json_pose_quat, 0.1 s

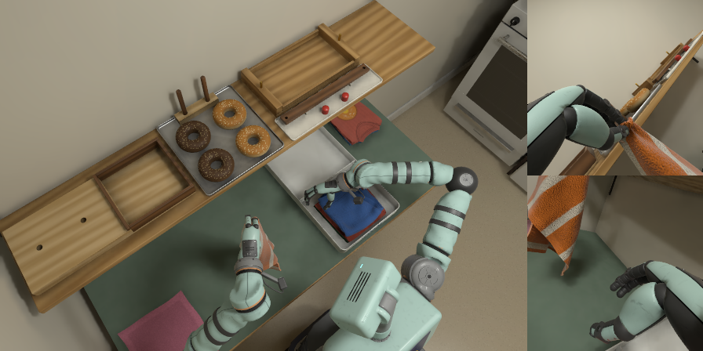R 491 -155 208, -12 41 -91, 78 61 17, 49, tips 13 8 104, 18 70 105, 3 71 105. L 476 122 510, 56 -39 -73, -60 42 -68, 0, tips 15 -36 103, 18 -49 106, 4 -46 103. Base. Camera 187 306 1473, 36 -27 -89, -62 -79 -1
{"right": {"position": [0.491, -0.155, 0.208], "rotation": [0.142, -0.412, -0.885, -0.163], "gripper": 0.049, "thumb": [0.013, 0.008, 0.104], "index": [0.018, 0.070, 0.105], "middle": [0.003, 0.071, 0.105]}, "left": {"position": [0.476, 0.122, 0.510], "rotation": [0.173, -0.430, 0.824, -0.325], "gripper": 0.000, "thumb": [0.015, -0.036, 0.103], "index": [0.018, -0.049, 0.106], "middle": [0.004, -0.046, 0.103]}, "base": [0.000, 0.000, 0.000]}

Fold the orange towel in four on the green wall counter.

{"right": {"position": [0.490, -0.144, 0.208], "rotation": [0.155, -0.409, -0.883, -0.169], "gripper": 0.050}, "left": {"position": [0.471, 0.122, 0.539], "rotation": [0.175, -0.430, 0.821, -0.332], "thumb": [0.015, -0.049, 0.097], "index": [0.017, -0.036, 0.100], "middle": [0.004, -0.043, 0.102]}}
